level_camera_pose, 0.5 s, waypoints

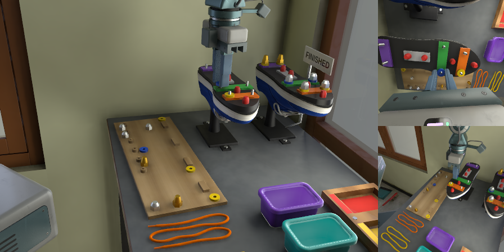R 79 275 795, 1 100 1, 43 0 -90, 19. Base. Camera 1229, 1 44 90, 100 -3 0
R520569449501600501543500410019 B500500500

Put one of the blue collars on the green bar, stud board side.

R520571449501600501543500410000
